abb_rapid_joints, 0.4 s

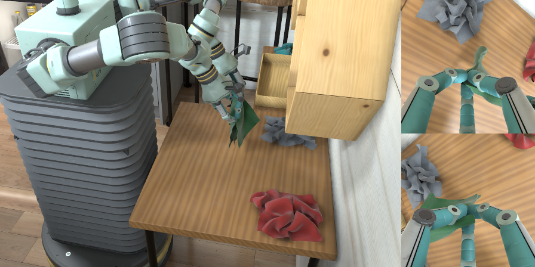R joints 121 18 -124 118 -125 66 58, 521 -56 164, 49 7 -87, -74 -49 -46, 1, tips 0 -9 145, 5 3 144, -9 5 144. L joints 102 27 -100 120 -142 94 38, 520 63 166, 50 -6 -86, 74 -48 46, 3, tips 0 7 147, 9 -5 146, -9 -7 146. Torso joints 262. Base. Camera 618 -1006 846, -16 77 -62, 98 20 0
T_ROB_R: MoveAbsJ [120.9,17.7,-124.3,117.9,-125.5,65.7,57.8], vmax, fine, tool0;
T_ROB_R: g_MoveTo 1.4;
T_ROB_R: Set_thumb [0.0,-9.2,144.7];
T_ROB_R: Set_index [5.3,2.9,143.8];
T_ROB_R: Set_middle [-9.5,5.3,143.9];
T_ROB_L: MoveAbsJ [102.2,27.3,-100.1,119.8,-142.0,94.1,38.5], vmax, fine, tool0;
T_ROB_L: g_MoveTo 2.9;
T_ROB_L: Set_thumb [0.0,6.9,147.0];
T_ROB_L: Set_index [8.7,-4.6,146.0];
T_ROB_L: Set_middle [-9.1,-7.1,146.5];
Set_torso [261.5];
Set_base [0.0,0.0,0.0];

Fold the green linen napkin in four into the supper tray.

T_ROB_R: MoveAbsJ [120.9,17.4,-124.2,117.7,-125.4,65.8,57.8], vmax, fine, tool0;
T_ROB_R: g_MoveTo 0.0;
T_ROB_R: Set_thumb [0.0,-0.4,139.8];
T_ROB_R: Set_index [-6.7,-3.7,135.9];
T_ROB_R: Set_middle [0.7,-0.5,137.9];
T_ROB_L: MoveAbsJ [102.1,27.5,-100.1,119.8,-142.0,93.9,38.4], vmax, fine, tool0;
T_ROB_L: g_MoveTo 0.0;
T_ROB_L: Set_thumb [0.0,-6.7,139.4];
T_ROB_L: Set_index [-6.4,3.7,136.2];
T_ROB_L: Set_middle [6.8,3.8,136.4];
Set_base [0.0,63.4,0.0];
